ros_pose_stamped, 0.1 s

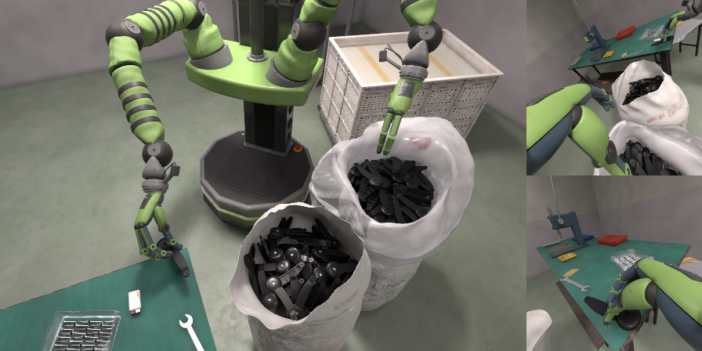R 857 144 782, 26 61 -75, 95 -27 11, 19, tips 15 24 147, 22 54 142, 6 62 144. L 396 571 944, 0 0 -100, -100 0 0, 118, tips 15 27 141, 23 -110 144, 6 -110 144. Camera 1173 529 1520, -63 -26 -73, -38 92 0
right_pose: {position: {x: 0.8567, y: 0.1441, z: 0.7824}, orientation: {x: -0.735, y: -0.579, z: -0.311, w: 0.167}}
right_gripper: {position: 0.0190}
right_thumb: {thumb_x: 0.0152, thumb_y: 0.0239, thumb_z: 0.1468}
right_index: {index_x: 0.0222, index_y: 0.0544, index_z: 0.1422}
right_middle: {middle_x: 0.0062, middle_y: 0.0615, middle_z: 0.1440}
left_pose: {position: {x: 0.3963, y: 0.5714, z: 0.9436}, orientation: {x: 0.707, y: -0.707, z: 0.000, w: 0.001}}
left_gripper: {position: 0.1181}
left_thumb: {thumb_x: 0.0151, thumb_y: 0.0275, thumb_z: 0.1409}
left_index: {index_x: 0.0232, index_y: -0.1102, index_z: 0.1438}
left_middle: {middle_x: 0.0061, middle_y: -0.1103, middle_z: 0.1437}

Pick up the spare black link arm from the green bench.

right_pose: {position: {x: 0.8521, y: 0.1480, z: 0.7851}, orientation: {x: -0.735, y: -0.579, z: -0.311, w: 0.168}}
right_gripper: {position: 0.0039}
right_thumb: {thumb_x: 0.0148, thumb_y: 0.0299, thumb_z: 0.1470}
right_index: {index_x: 0.0222, index_y: 0.0547, index_z: 0.1422}
right_middle: {middle_x: 0.0061, middle_y: 0.0562, middle_z: 0.1422}
left_pose: {position: {x: 0.3968, y: 0.5710, z: 0.9434}, orientation: {x: 0.707, y: -0.707, z: 0.000, w: 0.000}}
left_gripper: {position: 0.1154}
left_thumb: {thumb_x: 0.0151, thumb_y: 0.0225, thumb_z: 0.1429}
left_index: {index_x: 0.0232, index_y: -0.1052, index_z: 0.1438}
left_middle: {middle_x: 0.0061, middle_y: -0.1043, middle_z: 0.1437}
